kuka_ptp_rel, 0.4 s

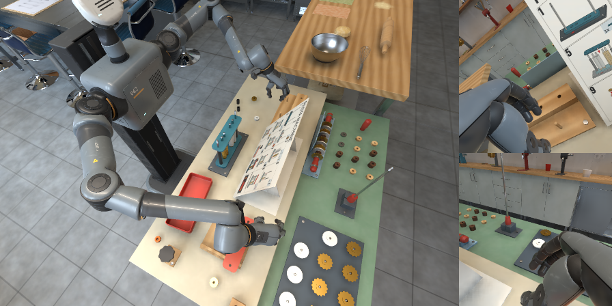R joints 72 61 -78 69 119 -35 12, 732 -237 109, -6 53 -84, 99 11 0, 34, tips 17 21 124, 26 72 125, 6 72 125, -13 40 67. L joints 59 98 -74 124 55 -48 67, 559 340 138, 0 0 -100, -99 -13 0, 37, tips 17 -20 124, 26 -74 124, 6 -74 124, -13 -41 67. Torso joints 609. Base. Camera 716 -444 857, -27 46 -85, 90 43 -5

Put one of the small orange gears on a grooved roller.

R: PTP_REL {A1 0.21, A2 1.52, A3 -0.54, A4 2.39, A5 -0.36, A6 0.89, A7 1.07}
R: GRIP(34.2)
L: PTP_REL {A1 -0.13, A2 1.10, A3 0.11, A4 1.16, A5 -0.28, A6 0.22, A7 0.49}
L: GRIP(37.8)
SET_base({forward 0.5, left 0.0, turn_left -0.02})
